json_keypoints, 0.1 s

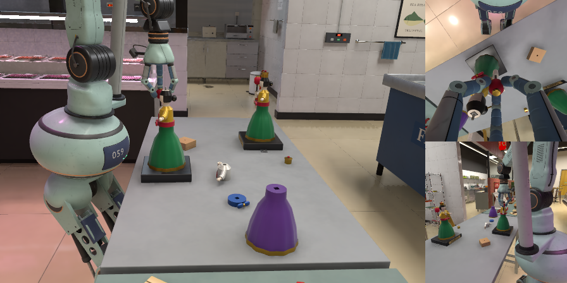R 241 -23 245, 1 2 -100, 52 85 2, 22, tips 0 -19 146, 16 9 146, -17 10 146. Base. Camera 774 -981 476, -33 88 -33, 93 36 3
{"arm": {"points": [240.0, -25.2, 365.2, 229.6, -40.7, 244.7, 251.7, -4.5, 245.6], "thumb": [0.0, -18.6, 146.2], "index": [16.3, 9.2, 145.9], "middle": [-17.3, 10.5, 146.2]}, "base": [0.0, 0.0, 0.000]}

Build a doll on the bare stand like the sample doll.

{"arm": {"points": [239.9, -25.2, 365.1, 229.5, -40.8, 244.7, 251.7, -4.4, 245.5], "thumb": [0.0, -19.7, 146.3], "index": [17.3, 10.2, 145.9], "middle": [-18.4, 10.4, 146.2]}, "base": [-0.2, 0.0, 0.000]}
